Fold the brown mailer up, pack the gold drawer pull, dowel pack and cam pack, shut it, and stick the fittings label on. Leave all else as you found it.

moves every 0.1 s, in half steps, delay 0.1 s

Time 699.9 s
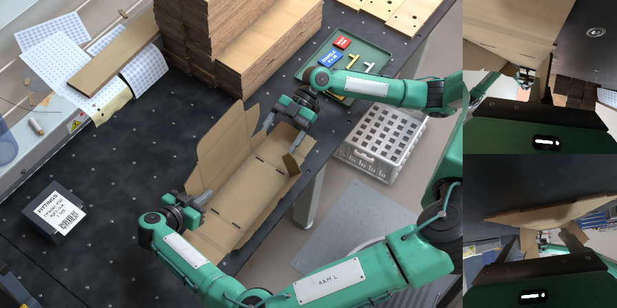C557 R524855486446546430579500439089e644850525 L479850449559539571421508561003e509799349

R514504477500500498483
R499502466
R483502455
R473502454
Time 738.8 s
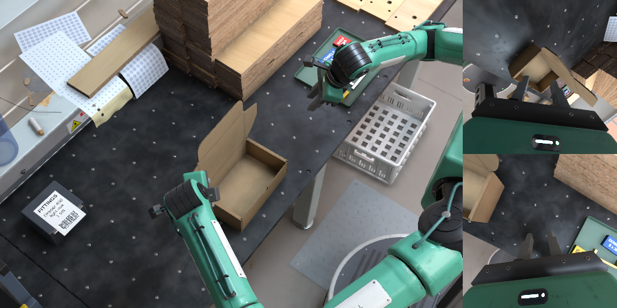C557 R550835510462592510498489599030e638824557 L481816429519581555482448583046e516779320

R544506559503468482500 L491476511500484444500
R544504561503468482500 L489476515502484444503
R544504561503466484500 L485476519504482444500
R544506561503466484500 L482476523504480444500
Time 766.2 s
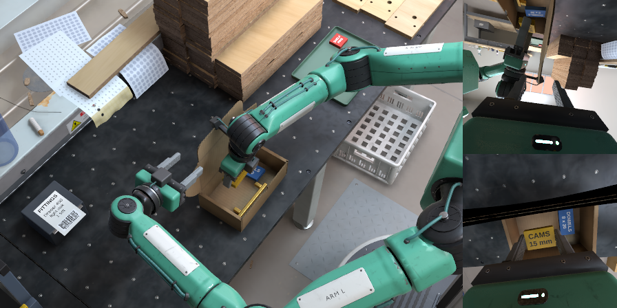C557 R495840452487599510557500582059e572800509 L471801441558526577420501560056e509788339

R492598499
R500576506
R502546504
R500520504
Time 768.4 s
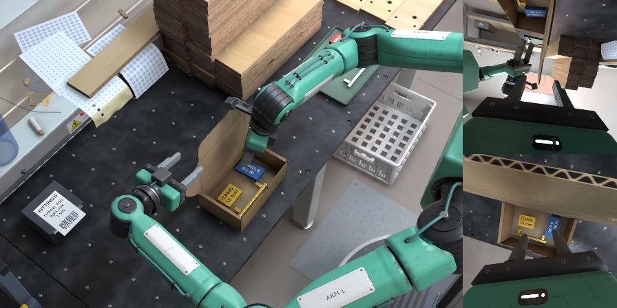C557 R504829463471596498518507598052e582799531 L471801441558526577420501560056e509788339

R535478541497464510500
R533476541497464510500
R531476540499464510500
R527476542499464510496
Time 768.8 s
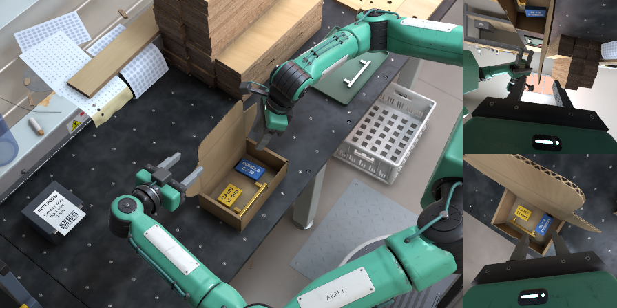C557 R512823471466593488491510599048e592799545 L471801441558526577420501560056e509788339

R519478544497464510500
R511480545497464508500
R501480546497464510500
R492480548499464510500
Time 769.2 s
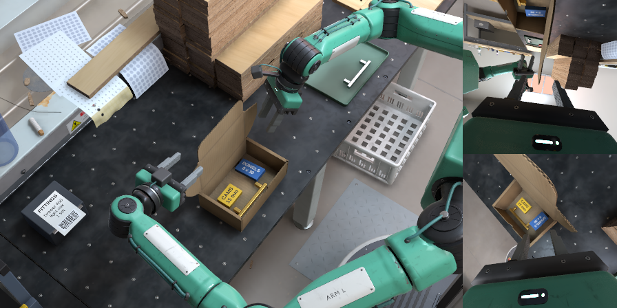C557 R517818480464590477463509593044e601797554 L471801441558526577420501560056e509788339

R488482547499464510500
R489482545497464510500
R486482547497464510500
R487486545499464510500e503486508 L501504508500500500494
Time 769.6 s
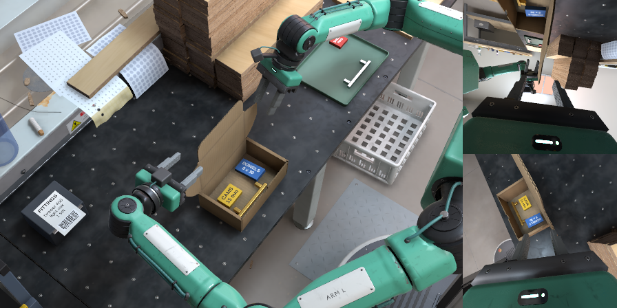C557 R515813490465587466439507579044e607795560 L471801441558526577420501560056e509788339

R480504533499466510500e496494500 L514508527
R473528518497470510500e485508487 L527516546500498500488
R467560490498482506500 L534520557
R468578470500494502500 L532518555500496500500
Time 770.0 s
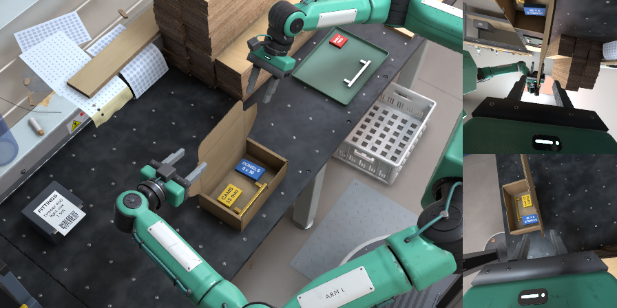C557 R510813496469584456421503561044e608795560 L474803446558526578420500560056e509790340

R480556474 L520510534
L505504512
R500502502
R500502504500500500460 L500502504500500500460
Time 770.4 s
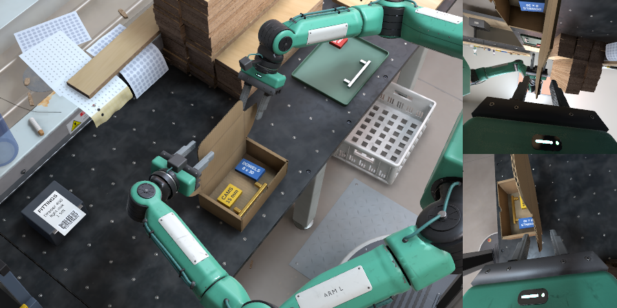C557 R506824491470584455419502559044e605800556 L478805453556526579419500558044e509792341

R500502504500500500460 L500502502500500500460
R498502502500500500461 L500502502500500500476
hold
R500502502
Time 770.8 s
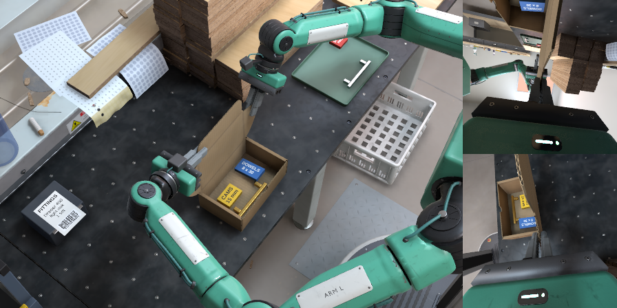C557 R506824491470584455419502559002e605800556 L478805453556525579419500558002e509792341

hold
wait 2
L502502502509500515500
L506502498520500530500
L508504495529500540500
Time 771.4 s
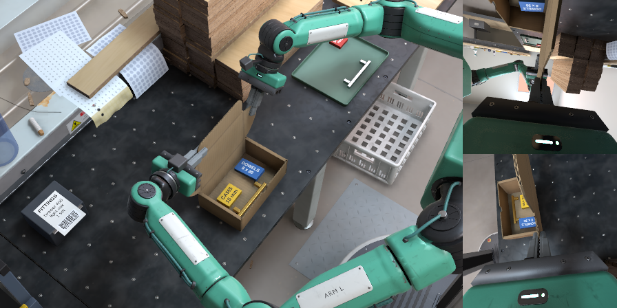C557 R506824491470584455419502559002e605800556 L479805453556526579419495558002e509792341

L510506495533500549500
L510508495538500555500e527520460
L510512495542500559500e529524460
L510514495543500563500
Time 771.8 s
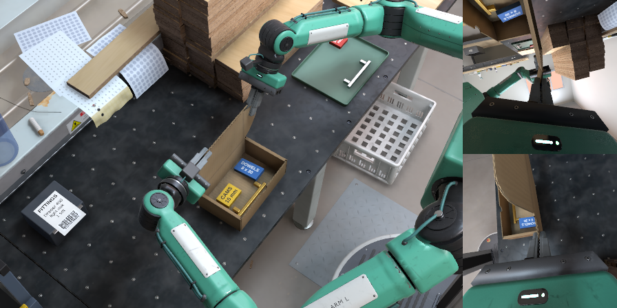C557 R506824491469584456419501559002e605800556 L481805451547523585427455552002e514796334

L510518497545500564500
L508520497545500564500
L506522498545502564500
L504524500545502566500e536554501
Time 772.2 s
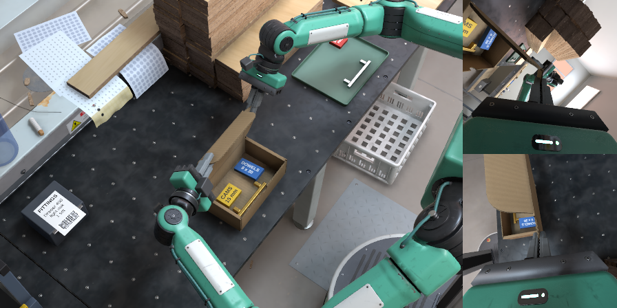C557 R506824491469584456419501559002e605800556 L483808449538512592459413529002e521805329

L502526502545500564500e533556510
L500526504544500561500
L500526504540502557500
L498524506536500553500
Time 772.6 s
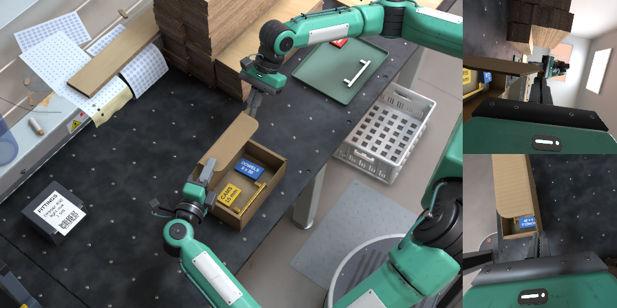C557 R506824491469584456419502559002e605800556 L484811449535497594505400495002e528817331

L497524508533500547500
L497522508527500540500
L497518508522500532500e506520525
L498516506511500517500e503508510
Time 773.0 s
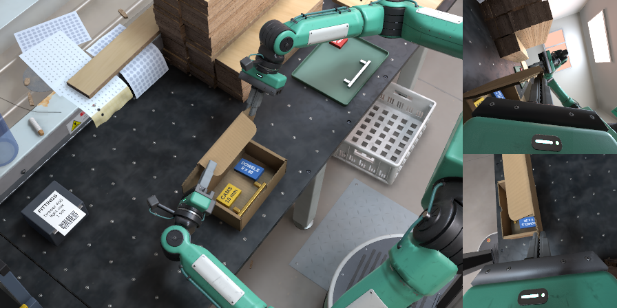C557 R506824491469584455419501559002e605800556 L483814449538486592540413471002e532827339

hold
hold
L500512504498502498522
hold
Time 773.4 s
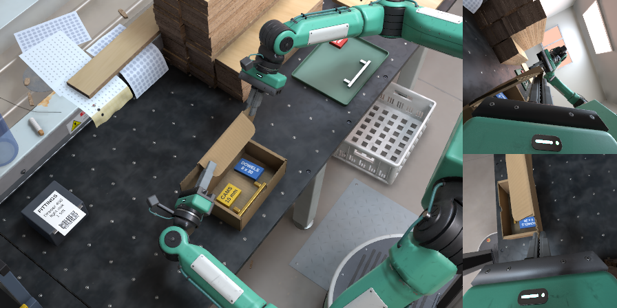C557 R506824491469584456419501559002e605800556 L483815449539484591547419466002e532828341

hold
hold
L500506500498500500504
L486510471
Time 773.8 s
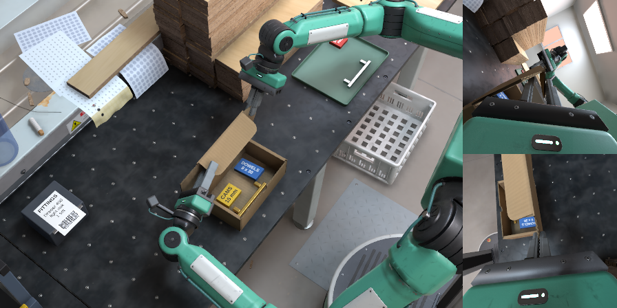C557 R506824491469584455419502559002e605800556 L483815449539485591547418466025e532828341

L472514440498504502500
L470508444493512518500
L475496464487518535504
L481488481483522545500
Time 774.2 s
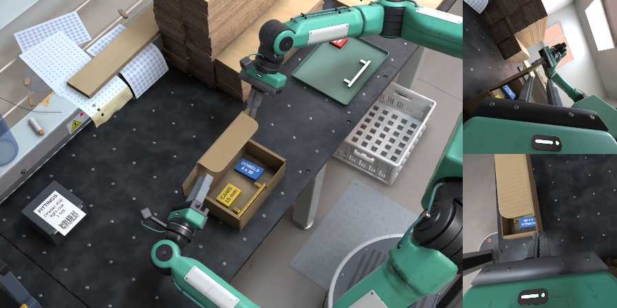C557 R506824491470584455419502559002e605800556 L478817440543489590551420466029e531825338

L483488481483522547503
L484488479483522547500
L481490481483522547503
L481488483483522547500e464446503
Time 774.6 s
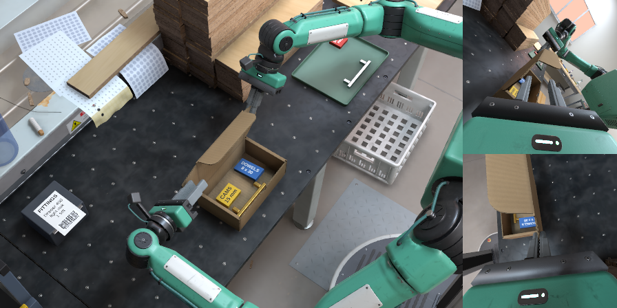C557 R506824491470584455419502559002e605800556 L475814435555517582570438465036e521815340

L481488485483522547500
L481490489483522547500
L482490497483522547503
L482488505484522547500
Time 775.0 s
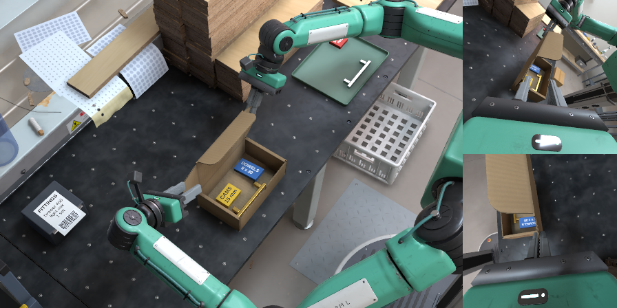C557 R506824491470584455419502559002e605800556 L471812431557546568582460459039e514804342

L481490511484522547500
L481492515483522547500
L483496519483520545500
L496520528487516537500
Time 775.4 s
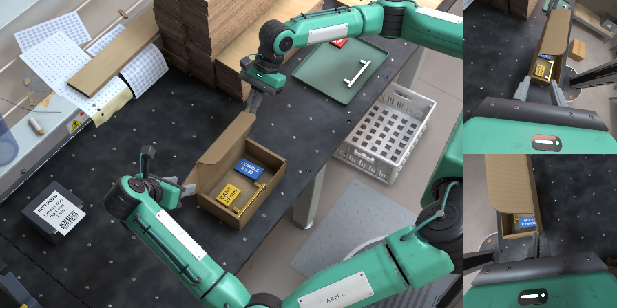C557 R506824491470584455419502559002e605800556 L467810431547569555585482450042e509796346

L509546537492512527503
L521566542495506514500
L523570540498502504460
L516548525500500500460
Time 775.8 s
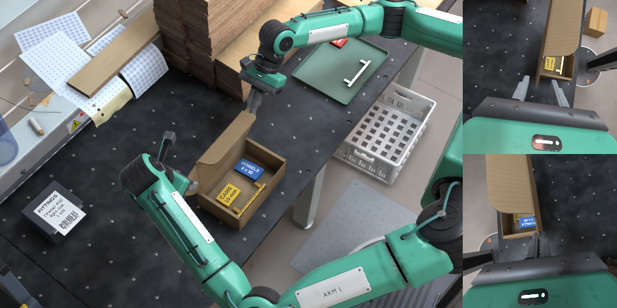C557 R506824491470584455419502559002e605800556 L468817438533584543581498441045e508797349

L505518510500498500465
hold
L500500502500500500500
hold
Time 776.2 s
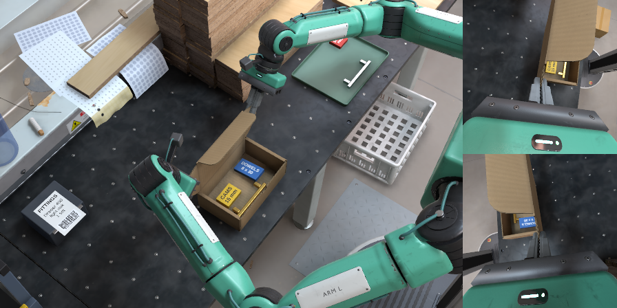C557 R506824491470584455419502559002e605800556 L470823441533584543581498442002e510800350

hold
hold
R500502502500512500500 L504502500500486500500e506498474
R502502500500526500500 L506502498500470500500
R506502494500540500500 L508500499500458500500
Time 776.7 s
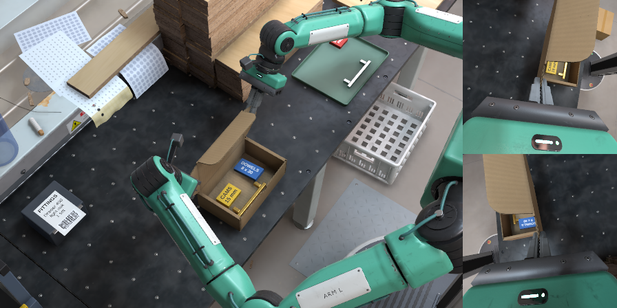C557 R506824491467584457423502564002e605800556 L471823441530584546585498448002e510800349

R509502493500548498500 L510500499498452500500
R509502491498554498500 L510502501498446500500
R509504489500558498500 L510502501498442500500
R507504484500562498500 L512502501500438500500
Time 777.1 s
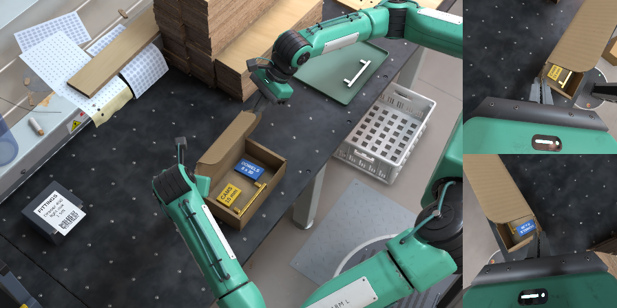C557 R508824489454584472451502587002e608802557 L473823440511584553598498482002e514802339

R505504484500564498500 L514502503500436502500
R503504482500566502500 L516502505502436504500
R505508480504566506500 L518504503506436506500
R508512477507562515500 L522510502513438513500
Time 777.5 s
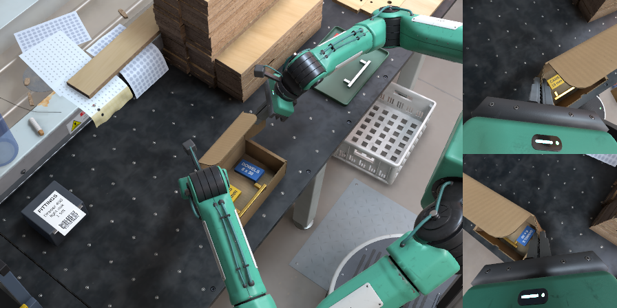C557 R510824485445583499497500600002e603805552 L476823440483584552595500530002e518803331

R512516473510560523500 L526512498519440519500
R512518473510558529500e461530433 L528514498522442522500
R510522475508554531500e463530431 L526516500527448520500
R508524479508546533500 L524520502529456520500
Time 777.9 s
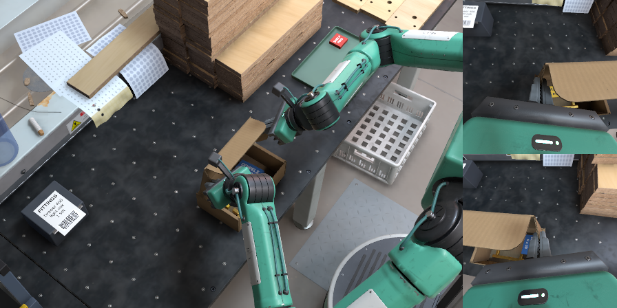C557 R512825479437570532542496591002e596811540 L482825439449571549572504569002e525809326

R510526479507536535500 L522522500530464522500
R511528483510522533500 L522524498528478524500
R513530487514512531500 L520526497524490526500
R513532489518502527500e497510484 L516528495520498530500
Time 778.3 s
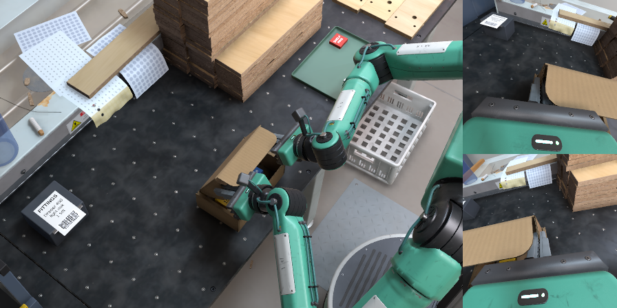C557 R515829475430548553562503578002e593817530 L487828437427548548554496584002e537822324

R513532491520496526500e499506490 L514528495516502529500
R510532495520494524500e499506490 L512528497514506529500
R508530497518496521500e497508488 L510528499512506525500
R504522498511498511500 L506522500505504514500
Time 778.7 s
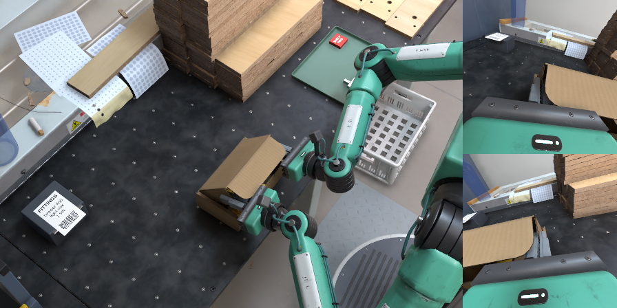C557 R518834473422523558561503580002e594819529 L490832435419523555555496583002e552829318

R500512500502498502500
L500508506
hold
R498508500500498498524
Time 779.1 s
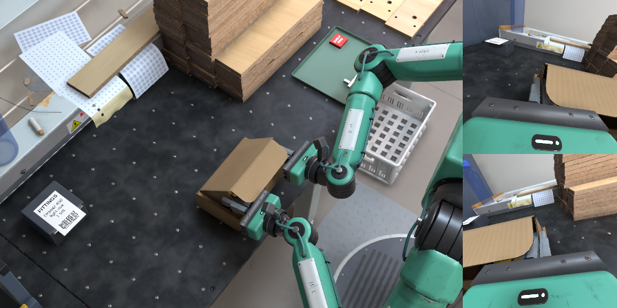C557 R518835473421518559560504580002e594820529 L490833435419518555556497583002e557832317

hold
hold
hold
R506502502500498498506
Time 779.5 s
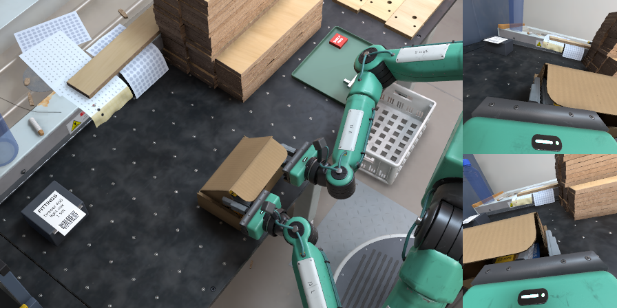C557 R518836472421519558560503580026e594820529 L490834435419519556557497582002e556831316

R533494490503488492500
R560486480503478484508e508490523
R556486498497466480500e522474554
R538490525490460475510e542460585 L498506502502498500500
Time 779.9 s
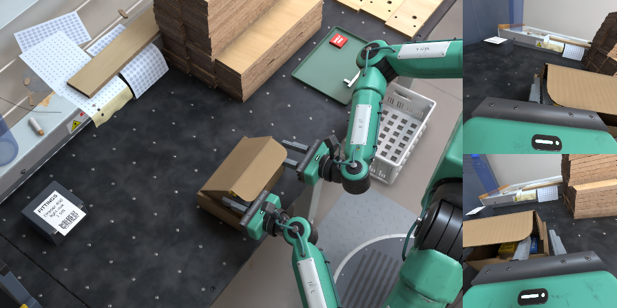C557 R525834470417523551553499585040e596819532 L490834435419519556557497582002e556831317

R521492542484458473500e555448598 L498512502507498509500
R511494543480458472513e559440597 L498518500513498517500
R497494540472464474500e560440587 L502524498514500521500
R483492539464470477515e557440570 L504524496514500521500
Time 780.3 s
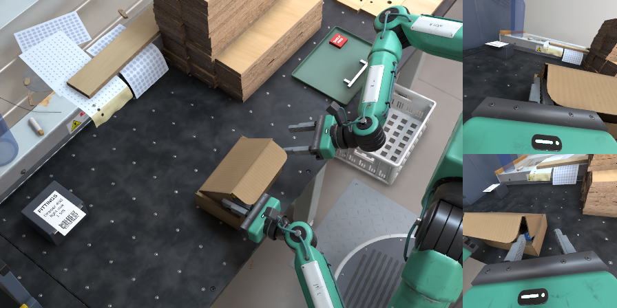C557 R531832476412543522525501597063e608808554 L490835435418511556556497583002e563835318

R471492538459476479500 L504518498509500513500
R463492539455478479514
R457494537453480479500 L500506502500500500500
R455494533453482479510 L498504502
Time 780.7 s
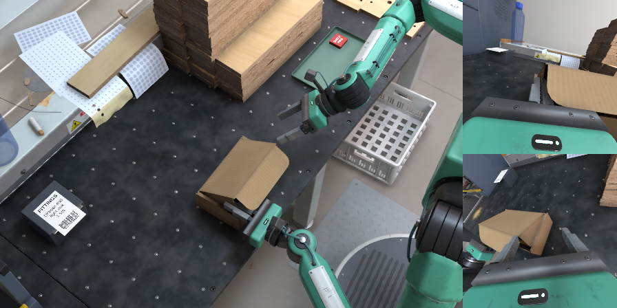C557 R525830485421560486507531595092e621796568 L491838434417498556556497583002e574841320

R452498523457480479500
R449500514461480481500e469436506
R438506499465480479500e447448490 L496498504496500494500
R425512484471480480500e430496467 L494490504491500485500
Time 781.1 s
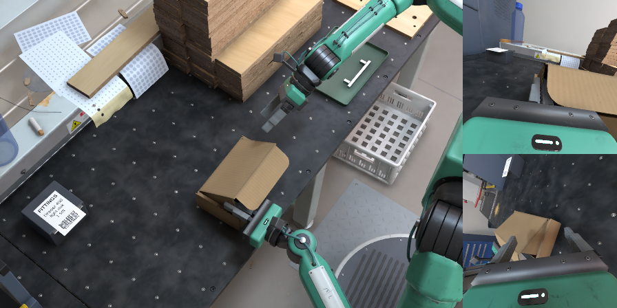C557 R514830489435563457501557582102e622784572 L491838434417498556556497583002e574841320

R418516468473478480500e426554444 L492486505487500481500
R419522454475478482500e421574428 L491484507486500479500
R426524438481484487500 L491482509486500479500
R440524421492492493500 L491482509486500479500
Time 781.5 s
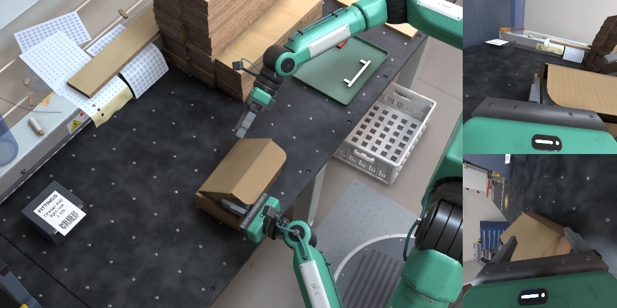C557 R497833480452560437499572570102e607791562 L490835435418517555556497583002e560834317

R458524419498498498500 L493484508487498481500
R478522440
R494518467e478498478 L500498506498500498524
R503512488
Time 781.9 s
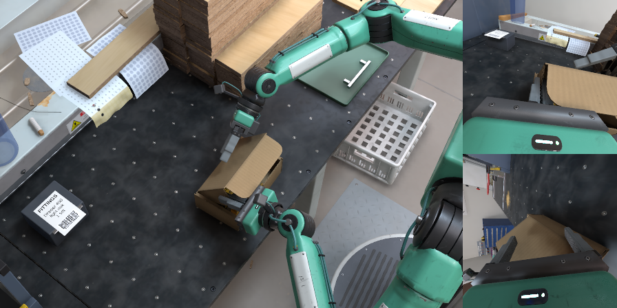C557 R489838465454560434499573568102e595796549 L488832435421530553555497583004e550828318

R502506498
hold
L508496495500502500500
L536486471496504496500
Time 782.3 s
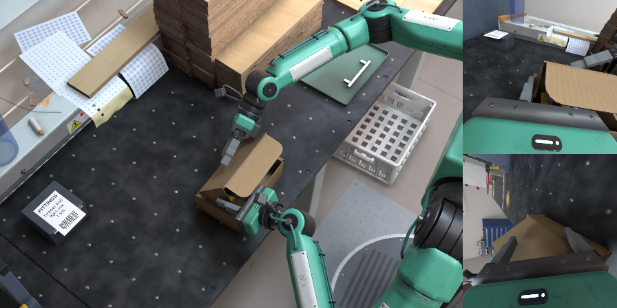C557 R489838464454560434499573568102e594796548 L489832436421530554555498583026e550828318

L550480454491510491494
L531482454483520483500e468374415
L505488460476528476492
R498504504 L490490467472532474500
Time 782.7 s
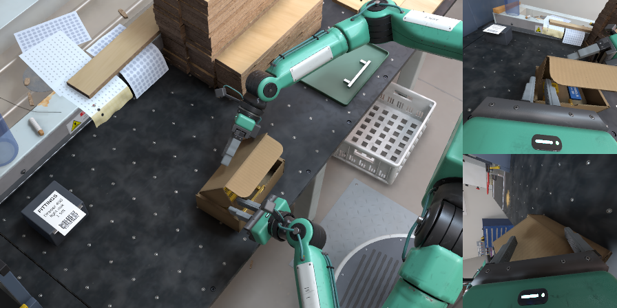C557 R489838464454560434499573568102e594796548 L497828426430542559564499577012e548814306

L488478475476534476496
L493454485481538483500
L500432500487542489494
L509424519492546493500
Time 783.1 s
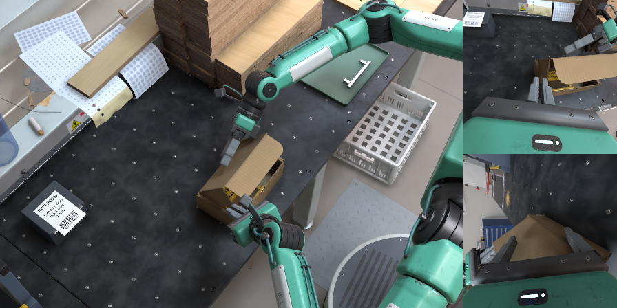C557 R489838464454560434499573568102e594796549 L495821421455560566582500557000e539784297

L521434540496546498500
L539468565496540498500
L554498582492534497500
L558510588492532497500
